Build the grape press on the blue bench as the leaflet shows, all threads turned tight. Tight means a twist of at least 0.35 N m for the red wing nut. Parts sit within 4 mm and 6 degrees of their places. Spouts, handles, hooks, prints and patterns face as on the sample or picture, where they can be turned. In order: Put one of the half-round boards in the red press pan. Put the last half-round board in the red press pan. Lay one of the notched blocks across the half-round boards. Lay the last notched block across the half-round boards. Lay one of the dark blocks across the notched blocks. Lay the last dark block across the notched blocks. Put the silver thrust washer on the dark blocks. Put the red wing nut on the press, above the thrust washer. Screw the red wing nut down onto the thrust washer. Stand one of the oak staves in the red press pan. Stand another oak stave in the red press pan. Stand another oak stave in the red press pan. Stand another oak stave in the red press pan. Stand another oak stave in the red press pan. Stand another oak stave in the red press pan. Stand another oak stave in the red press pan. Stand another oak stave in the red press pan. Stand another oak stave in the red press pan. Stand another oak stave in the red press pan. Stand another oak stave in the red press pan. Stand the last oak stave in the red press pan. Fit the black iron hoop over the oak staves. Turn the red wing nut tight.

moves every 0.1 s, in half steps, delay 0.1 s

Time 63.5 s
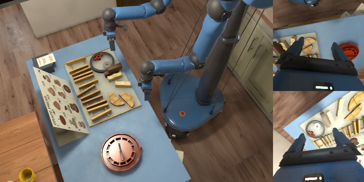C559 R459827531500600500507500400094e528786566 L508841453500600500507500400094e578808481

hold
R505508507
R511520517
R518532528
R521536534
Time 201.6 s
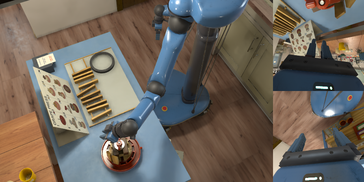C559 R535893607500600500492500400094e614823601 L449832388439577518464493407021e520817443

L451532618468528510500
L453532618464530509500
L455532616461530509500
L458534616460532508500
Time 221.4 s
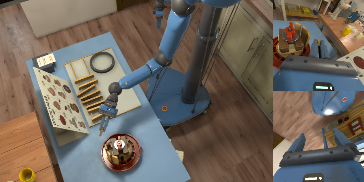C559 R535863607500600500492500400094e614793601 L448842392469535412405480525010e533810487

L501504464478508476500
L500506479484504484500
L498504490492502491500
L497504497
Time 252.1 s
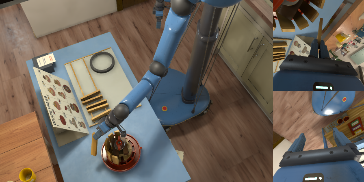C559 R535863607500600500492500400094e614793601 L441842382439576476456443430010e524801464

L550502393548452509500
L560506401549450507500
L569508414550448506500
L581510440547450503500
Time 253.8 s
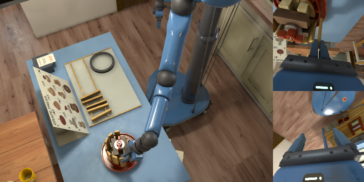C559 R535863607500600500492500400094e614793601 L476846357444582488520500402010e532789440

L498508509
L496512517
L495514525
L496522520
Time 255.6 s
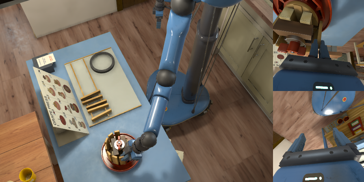C559 R535863607500600500492500400094e614793601 L475857362444582489520500402017e532791443

hold
L500498500
L502490501
L502478501
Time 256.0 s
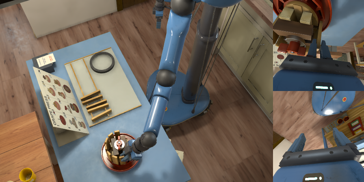C559 R535863607500600500492500400094e614793601 L475857362444582489520500402017e532791443

L499454502
L498428506497502500504
L495404519491512498500
L486394538484524494500
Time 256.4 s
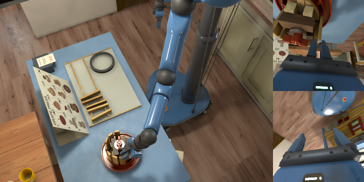C559 R535863607500600500492500400094e614793601 L475847362444582488520499402017e533793445

L476412563472538492500
L466440587464552490500
L462472601459558487500
L460496607459560487500
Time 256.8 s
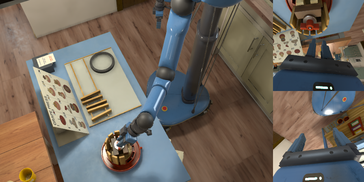C559 R535863607500600500492500400094e614793601 L470829375445583487492479402021e532799455

L460514610461560488500
L461524608461558488500
L461532608462556486500
L460536607465554486500
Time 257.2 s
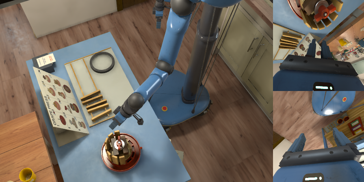C559 R535863607500600500492500400094e614793601 L462830399447584485450455426021e534807472

L461540606466554487500
L462544604466554487500
L462546604465554486500
L464548603465554486500
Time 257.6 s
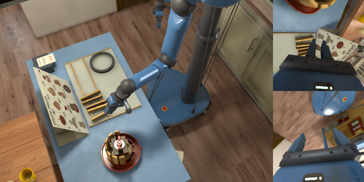C559 R535863607500600500492500400094e614793601 L453839422450585483422447467021e538810486

L464552603466554487500
L464554603468554486500
L465554601468554486500
L465554598466556485500
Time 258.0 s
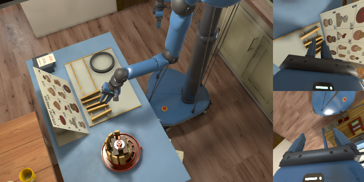C559 R535863607500600500492500400094e614793601 L445851445452585480413454515021e543812494

L466556597467558483500
L467556592467558483500
L472554581469554484500
L476548569472550484500
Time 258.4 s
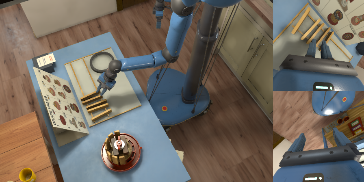C559 R535863607500600500492500400094e614793601 L438863466454586479425475561021e543812496

L480538551476542488500
L486530535482532490500
L492522522488522493500
L497514513494514495500
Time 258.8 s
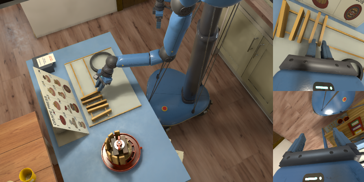C559 R535863607500600500492500400094e614793601 L434872478455586477447496585021e539811497

L499510507498508499500
L499506502
L500502500500500500500
L500500500
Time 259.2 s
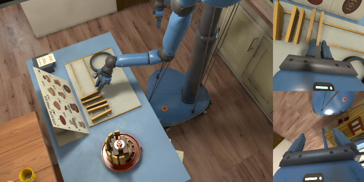C559 R535863607500600500492500400094e614793601 L433875480455587477454499589021e538811497

hold
hold
L500508500
L501518498
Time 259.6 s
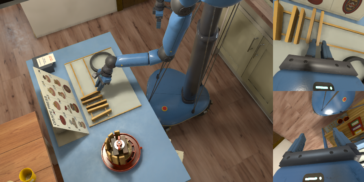C559 R535863607500600500492500400094e614793601 L433875480456587477453500588021e538811497

L501530498
L500538500
L502536501
L502528501500500500479
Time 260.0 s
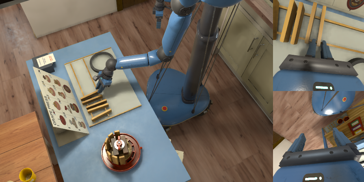C559 R535863607500600500492500400094e614793601 L433882480456587477453500588021e537811497

L500518500
L497510500
L500506500
hold
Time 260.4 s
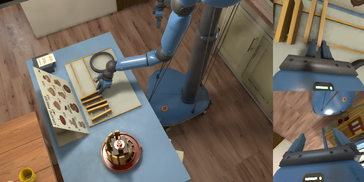C559 R535863607500600500492500400094e614793601 L433886480456587477453500588014e535811497

hold
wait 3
L500492500
L501478498
L504448495
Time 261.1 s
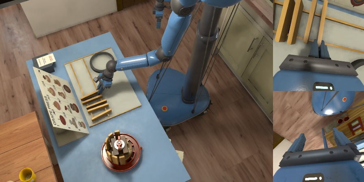C559 R535863607500600500492500400094e614793601 L433885480456587477453500588010e535811497

L508418491
L518394476500496503500
L530382458502488507500
L540388437508476515500
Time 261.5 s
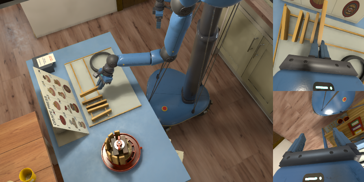C559 R535863607500600500492500400094e614793601 L436866476455586476451498587010e541811497

L546400421512462523500
L550416406516452531500
L551432399519446537500
L550444393521442541500
